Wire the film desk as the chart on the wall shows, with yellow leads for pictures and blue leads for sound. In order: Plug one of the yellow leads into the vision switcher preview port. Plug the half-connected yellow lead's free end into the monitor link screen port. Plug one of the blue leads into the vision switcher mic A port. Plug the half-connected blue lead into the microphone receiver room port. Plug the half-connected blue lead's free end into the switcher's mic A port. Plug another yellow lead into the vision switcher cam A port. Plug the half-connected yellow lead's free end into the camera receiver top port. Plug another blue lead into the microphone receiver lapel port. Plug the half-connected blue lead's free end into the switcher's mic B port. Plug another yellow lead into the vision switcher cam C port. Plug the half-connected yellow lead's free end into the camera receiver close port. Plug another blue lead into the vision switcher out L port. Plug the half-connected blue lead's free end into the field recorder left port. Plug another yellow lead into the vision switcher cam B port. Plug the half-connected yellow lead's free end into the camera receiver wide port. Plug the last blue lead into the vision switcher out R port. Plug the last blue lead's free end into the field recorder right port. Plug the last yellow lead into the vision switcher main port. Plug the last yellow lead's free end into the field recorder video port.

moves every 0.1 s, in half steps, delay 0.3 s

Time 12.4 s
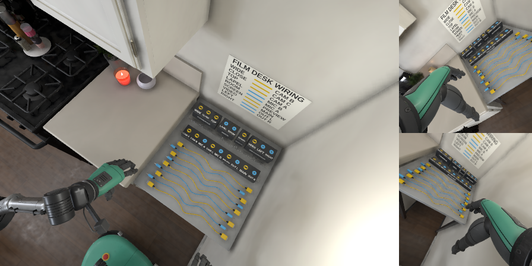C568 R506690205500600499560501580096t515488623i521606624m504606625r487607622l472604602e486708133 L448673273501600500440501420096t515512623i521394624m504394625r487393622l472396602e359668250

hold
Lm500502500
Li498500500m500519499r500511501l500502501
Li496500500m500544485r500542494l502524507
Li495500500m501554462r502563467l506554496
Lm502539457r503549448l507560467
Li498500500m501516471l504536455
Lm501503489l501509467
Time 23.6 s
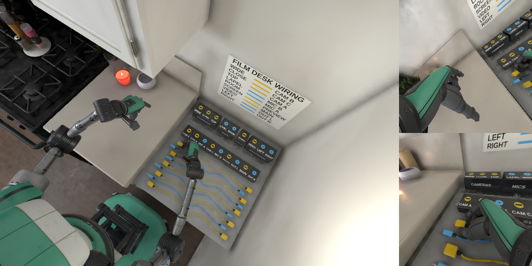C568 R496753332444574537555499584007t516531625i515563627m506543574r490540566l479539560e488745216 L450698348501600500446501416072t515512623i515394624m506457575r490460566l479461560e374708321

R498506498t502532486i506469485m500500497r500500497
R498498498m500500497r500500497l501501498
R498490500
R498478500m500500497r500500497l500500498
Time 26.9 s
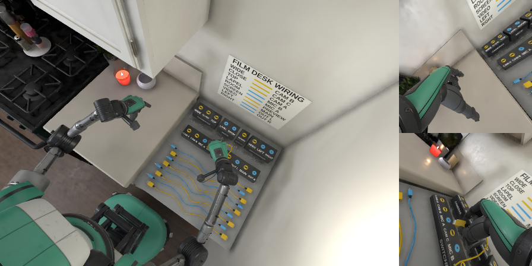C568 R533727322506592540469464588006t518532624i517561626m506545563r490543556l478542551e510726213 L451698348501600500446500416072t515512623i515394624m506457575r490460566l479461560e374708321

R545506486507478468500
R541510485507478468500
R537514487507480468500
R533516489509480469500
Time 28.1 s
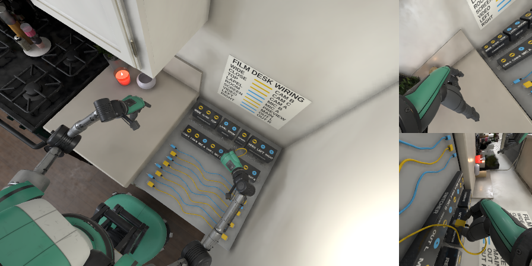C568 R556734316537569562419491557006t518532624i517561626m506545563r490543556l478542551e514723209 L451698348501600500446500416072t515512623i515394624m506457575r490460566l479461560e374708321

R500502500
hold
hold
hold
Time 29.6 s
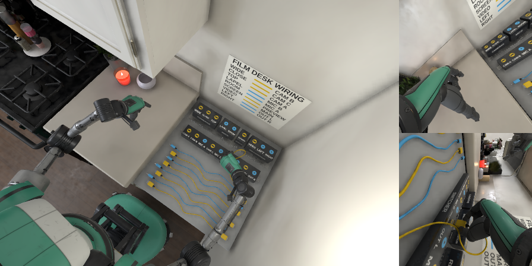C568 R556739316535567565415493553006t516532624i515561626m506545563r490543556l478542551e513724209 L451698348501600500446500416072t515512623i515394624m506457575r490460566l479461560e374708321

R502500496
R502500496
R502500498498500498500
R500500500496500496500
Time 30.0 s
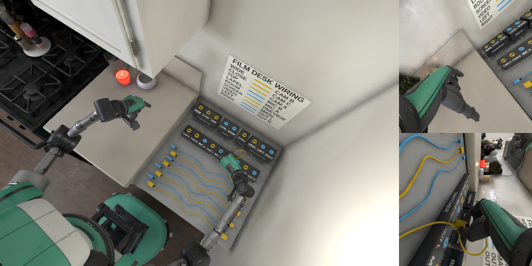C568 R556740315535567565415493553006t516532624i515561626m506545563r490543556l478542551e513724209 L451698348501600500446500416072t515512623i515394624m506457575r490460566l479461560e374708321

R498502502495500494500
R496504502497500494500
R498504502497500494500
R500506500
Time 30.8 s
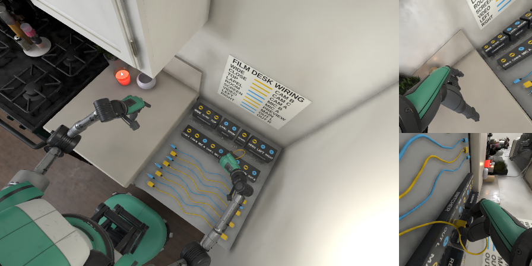C568 R556741315539567563415500553006t515532624i515561626m506545563r490543556l478542551e513724209 L450698348501600500446501416072t515512623i515394624m506457575r490460566l479461560e374708321

Rt503531487i506469486
Rt504532486i507468484
Ri506467484
hold
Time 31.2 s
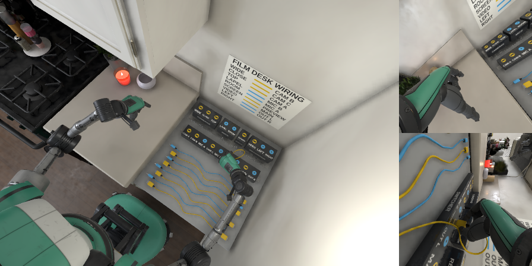C568 R556741315539567563415500553005t515533624i515561626m506545563r490543556l478542551e513724209 L450698348501600500446501416072t515512623i515394624m506457575r490460566l479461560e374708321

R502506500
R504508498
R506510499498496500500
R506512499498494500500
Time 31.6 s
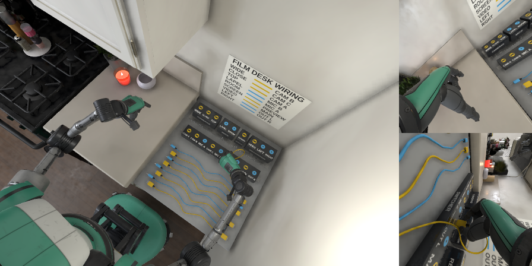C568 R556741315539567563415500553005t515533624i515561626m506545563r490543556l478542551e513724209 L450698348501600500446501416072t515512623i515394624m506457575r490460566l479461560e374708321

R504514498498504500500
R504516498498516500500
R506518499498510500500
R508516499498496500500
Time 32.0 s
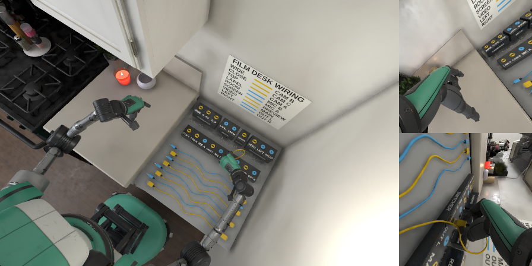C568 R556741315538567564414500551005t515533624i516562626m506545563r490543556l478542551e513723209 L450698348501600500446501416072t515512623i515394624m506457575r490460566l479461560e374707321

R508518499
R508520499
R508520497
R508520497
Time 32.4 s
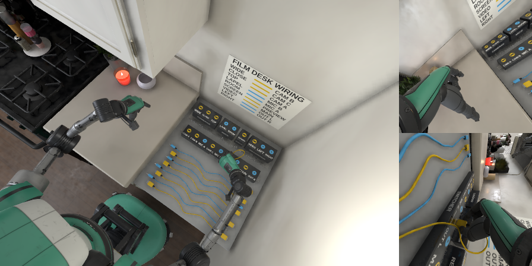C568 R556742315541567562416500554005t515534624i515562626m506545563r490543556l478542551e513725208 L450698348501600500446501416072t515512623i515394624m506457575r490460566l479461560e374708321

hold
R508520499
hold
hold
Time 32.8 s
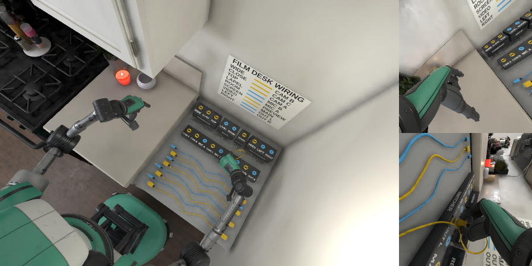C568 R557742315540567563416500554004t514534624i515562626m506545563r490543556l478542551e513725209 L450698348501600500446501416072t515512623i515394624m506457575r490460566l479461560e374708321

hold
R506510499
R504506498
R502504500t503522491i504474489m500500502r500499502l500499501
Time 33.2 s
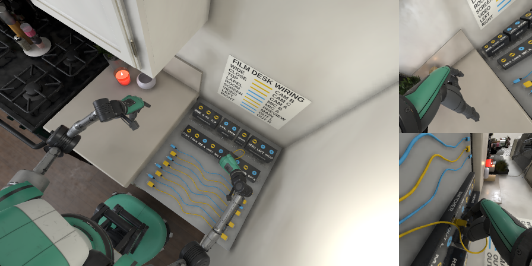C568 R557743315540567563416500553004t514534624i515563626m506545563r490543556l478542551e513725209 L450698348501600500446501416072t515512623i515394624m506457575r490460566l479461560e374708321

R500500500t501506498i501491497m500499507r500499503l501498505
R498496500t499494500i497502499r500498508l501498508
R500490500t499493500i493505499m500499508r500499505
R500480504t500493500m500500506l500499504
R500480504t500497500i497503499m500500503r500500502
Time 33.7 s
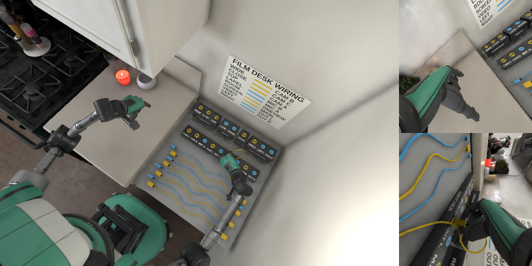C568 R557743315540567562416500554005t516533624i522562626m506544566r490542558l478541552e513725209 L451698348501600500446500416072t515512623i515394624m506457575r490460566l479461560e374708321

R498482502i499500500m500501501
R500486502r500500502
R500492500
R500496500r500499501
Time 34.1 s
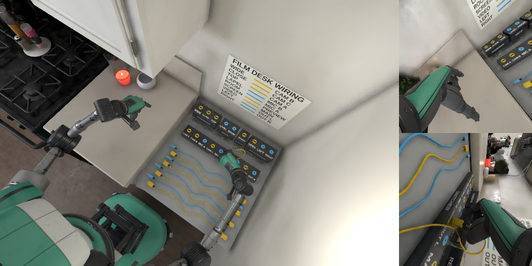C568 R557740316540568562416501554014t514526624i515567625m507543574r490541563l479539559e513723209 L451698348501600500446501416072t515512623i515394624m506457575r490460566l479461560e374707321

hold
hold
R500502500500502498500
R500504500t500501501i500496500
Rt501504501i501494500
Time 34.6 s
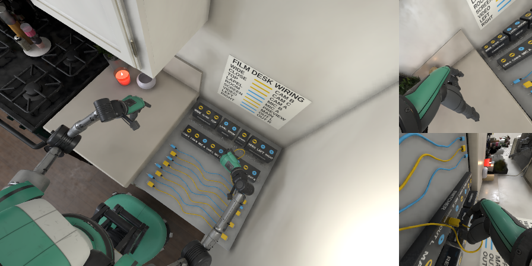C568 R557738316540568562416501554014t515526624i515567626m507544574r490540566l479539559e514723210 L451698348501600500446500416072t515512623i515394624m506457575r490460566l479461560e374707321

R500500500502500498500i501494500
Rt501506500i501494500
Rt500506500i500494500
Rt500506500i501494500
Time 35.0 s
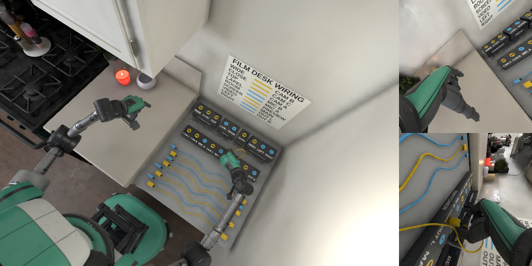C568 R557738316541567561416501555012t515527625i515564626m507544574r490540566l479539559e513723209 L451698348501600500446500416072t515512623i515394624m506457575r490460566l479461560e374707321

Rt500506500i501494500
Rt500506500i501495500
Rt500506499i500499499
Ri501493498
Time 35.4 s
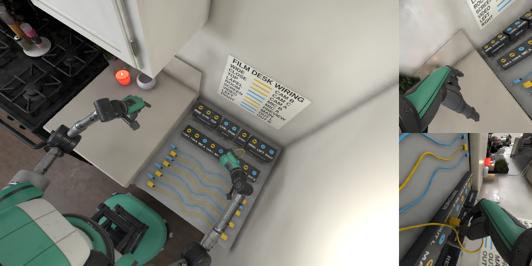C568 R557738316542566562416502555001t515535625i516557626m507544574r490540566l479539559e513723209 L451698348501600500446500416072t515512623i515394624m506457575r490460566l479461560e374707321

R500502500t501511497i502487496m500500499r500500499l500501499
R500504498t501516494i503482493m500500497r500500497l501500497
R502508498t501518494i503481493l501501497
R504512498m500500497r500500497
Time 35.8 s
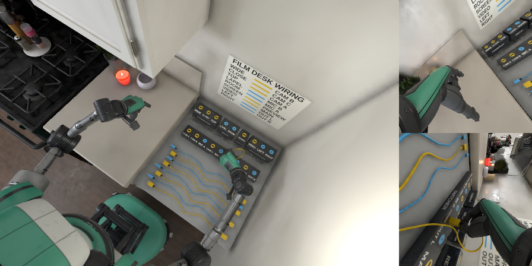C568 R557738316542566562416502555000t515537625i516555627m507544574r490540566l479539559e513723209 L451698348501600500446501416072t515512623i515394624m506457575r490460566l479461560e374707321

R506516499t502517494m500500497r500500497l501500498
R510520497m500500497r500500497l500500498
R512526497m500500497r500500497l500500498
R510528497
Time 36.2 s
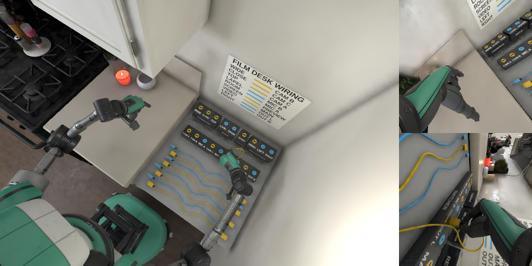C568 R556739316542566563416501554000t514538625i516554626m507544571r490540562l479540556e513724209 L450698348501600500446501416072t515512623i515394624m506457575r490460566l479461560e374707321

R508528499m500500497r500501497l500501498
hold
R510526499m500500497l500501498
Rm500501498r499501499
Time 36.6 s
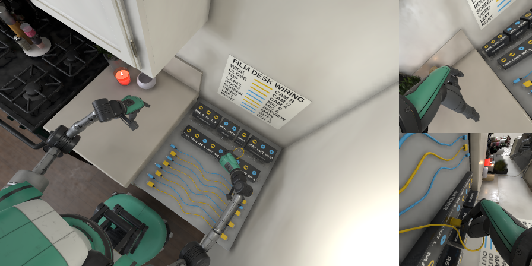C568 R556739316542565563416501554000t512539625i516555626m507544567r490540559l479540554e513724209 L450698348501600500446501416072t515512623i515394624m506457575r490460566l479461560e374708321

hold
hold
R508516499m500500499r500502499l500501499
R504506500
R502500500
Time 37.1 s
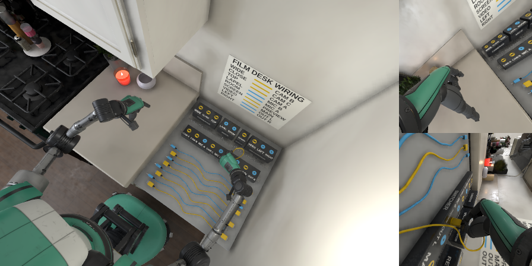C568 R557739316542565564416501554000t512539625i516555626m507545563r490541557l478541551e513724209 L450698348501600500446501416072t515512623i515394624m506457575r490460566l479461560e374708321

R500496500
hold
R500502500
Rt503510496i502489496m500499503r500499502l500499501
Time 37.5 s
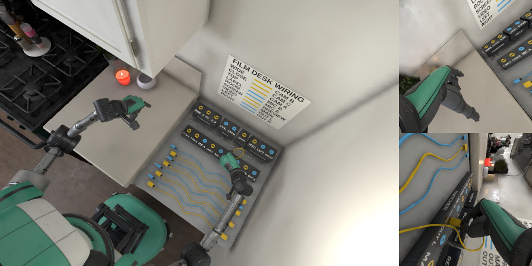C568 R556739316541566562416501554000t513539625i516554626m507545562r490543556l478542551e513724209 L451698348501600500446500416072t515512623i515394624m506457575r490460566l479461560e374708321

Rt502497499i500503499m500498507r500499504l501498505
Rt502489499i498515500m500500508r500498508l501499506
Rt501488500i498515499m500501507r500499505l501498507
Ri499514498m500500502
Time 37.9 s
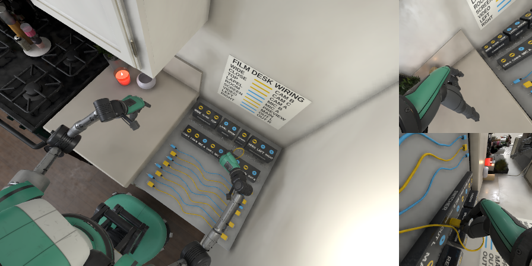C568 R556739316542566562416501555000t513537625i517553626m507544564r490542557l478541551e513724209 L451698348501600500446501416072t515512623i515394624m506457575r490460566l479461560e374707321

Rt500496500i500505499m500500502r500500502
Ri500501500
R498498498i500498501m499500502r500500502
R493492489
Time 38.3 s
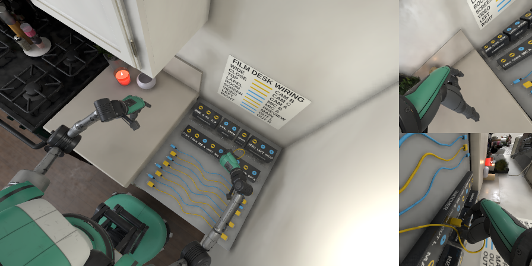C568 R557739316542567562416502555016t515525624i515569625m507544572r490541563l479539559e513724209 L451698348501600500446500416072t515512623i515394624m506457575r490460566l479461560e374707321

R486484479m500500501r500499501
R482476472500500502500
R482472472
R486472477
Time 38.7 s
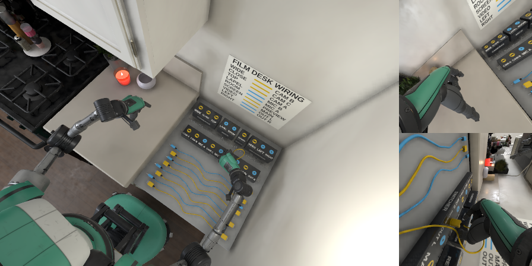C568 R555738315542566562416502555016t515525624i515569625m506544573r490541565l479539559e513724208 L451698348501600500446500416072t515512623i515394624m506457575r490460566l479461560e374707321

R489478483500498502500
R493486491
hold
hold
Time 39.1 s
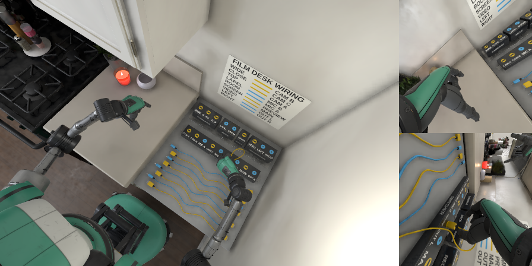C568 R552733309541567562416501555016t515525624i515568625m506544574r490540566l479539559e514725202 L451698348501600500446500416072t515512623i515394624m506457575r490460566l479461560e374707321

hold
R490492499500502504500
R480482498497504508500
R468472495493506511500
R458464496491510517500
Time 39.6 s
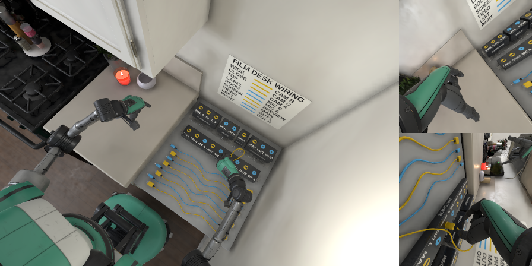C568 R551731309540567562416500554016t515525624i515568625m506544574r490540566l479539559e514724201 L451698348501600500446500416072t515512623i515394624m506457575r490460566l479461560e374708321

R446456495488510519500
R438450495488510521500
R428442492488510521500
R420434491488512521500
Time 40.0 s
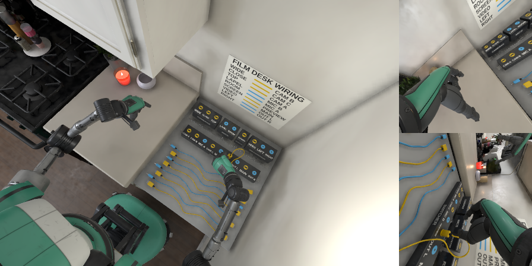C568 R544725308536574556420495559016t515525624i515568625m506544574r490540566l479539559e515723201 L451698348501600500446500416072t515512623i515394624m506457575r490460566l479461560e374707321

R414430491488512521500
R412428493488510523500
R412428493488510523500
R412430493488510523500
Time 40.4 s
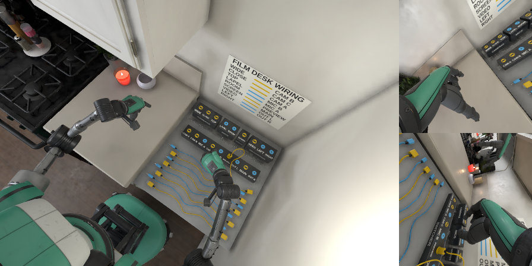C568 R528713306529584547426489566016t515525624i515568625m506544574r490540566l479539559e516721202 L451698348501600500446500416072t515512623i515394624m506457575r490460566l479461560e374707321

R412430491488510521500
R412430491488512521500
R414430491488512521500
R414430491488510523500
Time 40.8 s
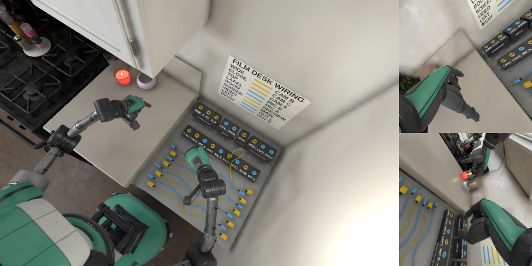C568 R509698303518591537434484573016t515525624i515568625m506544574r490540566l479539559e518716209 L451698348501600500446500416072t515512623i515394624m506457575r490460566l479461560e374707321

R412430491488510523500
R412430491490512523500
R414430491490512521500
R414430491488510521500e490438543
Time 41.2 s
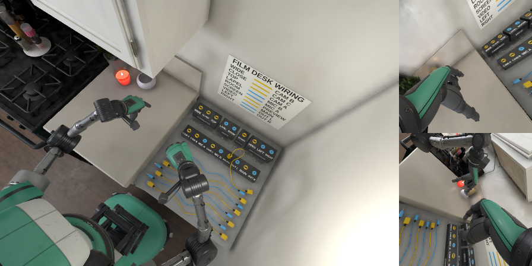C568 R490684301507596528443481580016t515525624i515568625m506544574r490540566l479539559e517708220 L451698348501600500446500416072t515512623i515394624m506457575r490460566l479461560e374707321

R412430491488510521500e493428536
R414430491488512523500e485434539
R414430491488512523500e481434537
R414430491488510521500e479428530
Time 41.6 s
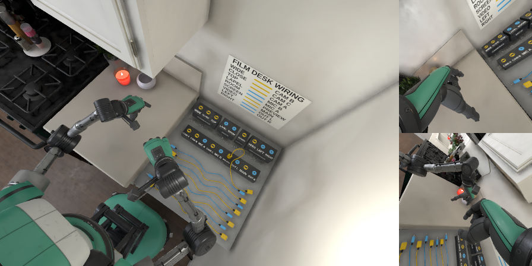C568 R472669299494598520453480586016t515525624i515568625m506544574r490540566l479539559e514698231 L451698348501600500446500416072t515512623i515394624m506457575r490460566l479461560e374707321

R412432491488510521500e473432530
R412432491490512523500
R414432491490512523500
R414432491488510521500e462434523
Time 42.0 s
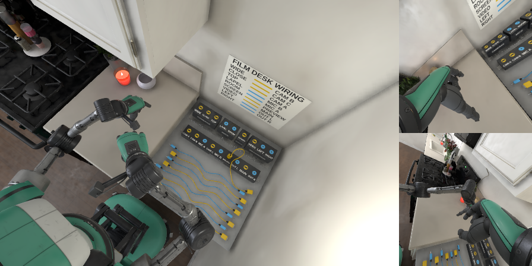C568 R453654296481597512463482591016t515525624i515568625m506544574r490540566l479539559e511682238 L451698348501600500446500416072t515512623i515394624m506457575r490460566l479461560e374708321

R414432491488510521500e472416502
R415432489490512521500e475414488
R413430487490512521500e469410481
R415436489488512523500e463418481
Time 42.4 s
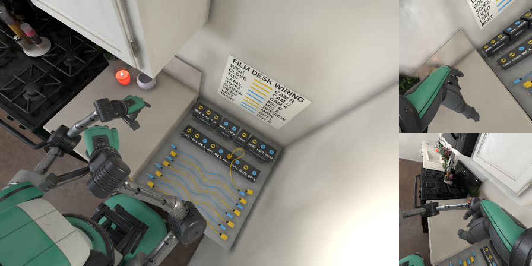C568 R434640294466594506473485595016t515525624i515568625m506544574r490540566l479539559e503669244 L451699348501600500446500416072t515512623i515394624m506457575r490460566l479461560e374708321

R418432491488512523500e455428488
R422438493490512521500
R428444492490510521500
R437450491490510521500
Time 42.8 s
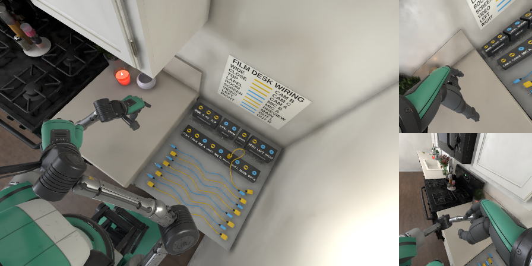C568 R415625292452588502484490598016t515525624i515568625m506544574r490540566l479539559e496650241 L451698348501600500446501416072t515512623i515394624m506457575r490460566l479461560e374708321

R447458491490510521500
R454464494491510517500
R462470495493506513500
R468474495497504508500
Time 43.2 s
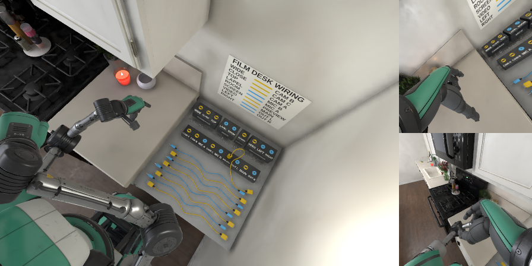C568 R400613290440580499493496600016t515525624i515568625m506544574r490540566l479539559e485640242 L450698348501600500446500416072t515512623i515394624m506457575r490460566l479461560e374708321

R476482496500502504500
R484488499
hold
hold
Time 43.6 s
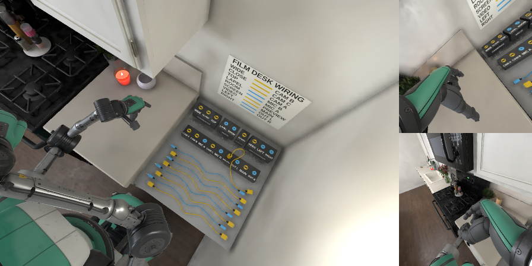C568 R392607289434575498498500600016t515525624i515568625m506544574r490540566l479539559e478636242 L451698348501600500446500416072t515512623i515394624m506457575r490460566l479461560e374708321

hold
R500498498
Re491512515
Re484522529
Re482522529
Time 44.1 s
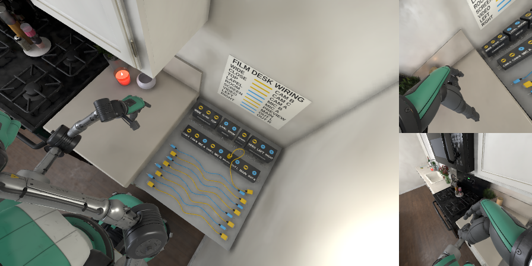C568 R391606289433574498498500600016t515525624i515568625m506544574r490540566l479539559e476635241 L451698348501600500446500416072t515512623i515394624m506457575r490460566l479461560e374708321

R500500502
hold
hold
hold
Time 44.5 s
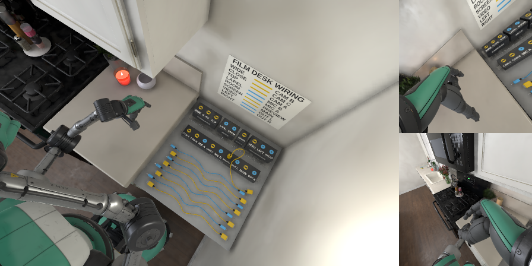C568 R391606289433574498497500600016t515525624i515568625m506544574r490540566l479539559e473638246 L451698348501600500446501416072t515512623i515394624m506457575r490460566l479461560e374707321

hold
B500499499
B501495492
B503487478
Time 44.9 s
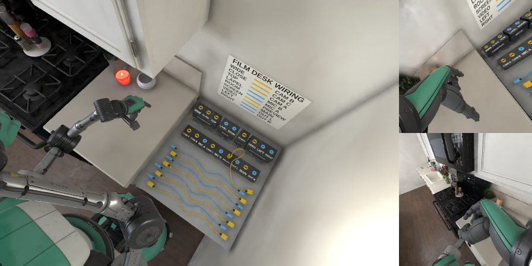C568 R391606289433574498498500600016t515525624i515568625m506544574r490540566l479539559e473638246 L451698348501600500446500416072t515512623i515394624m506457575r490460566l479461560e374708321

B505478462
B506469448
B507462437
B507458430
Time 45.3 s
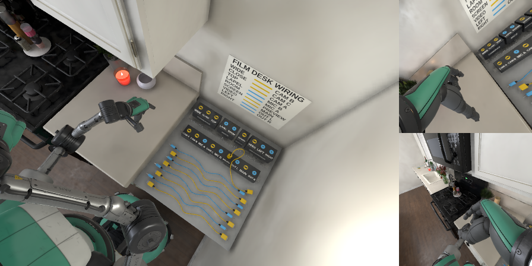C568 R396606289434575501502500600016t515525624i515568625m506544574r490540566l479539559e476638243 L458698345502600500442501418072t515512623i515394624m506457575r490460566l479461560e380708321

B507458428
B506459430
B506463436
B506468446
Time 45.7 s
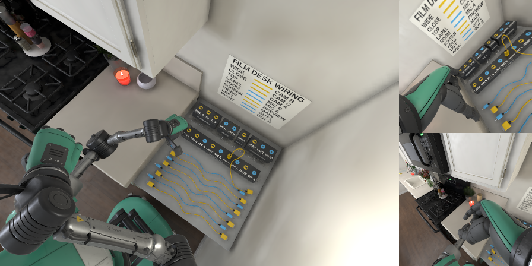C568 R423606282434574512518500598016t515525624i515568625m506544574r490540566l479539559e494638223 L493699328501600500430500429072t515512623i515394624m506457575r490460566l479461560e413708316

B505476459
B503485474
B501494489
hold
